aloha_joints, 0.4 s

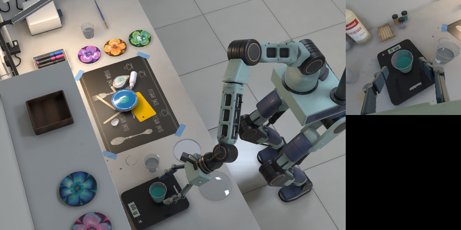R joints -1 55 45 87 -103 55 -74, 720 237 82, 73 -15 -67, -20 -98 0, 90. Torso joints 236. Camera 975 1023 1732, -20 -54 -82, -93 37 -2
[-0.017, 0.951, 0.788, 1.527, -1.795, 0.962, -1.292, 0.65, 0.236]

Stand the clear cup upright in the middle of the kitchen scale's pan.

[-0.001, 0.784, 0.849, 1.656, -1.673, 1.013, -1.297, 0.65, 0.236]
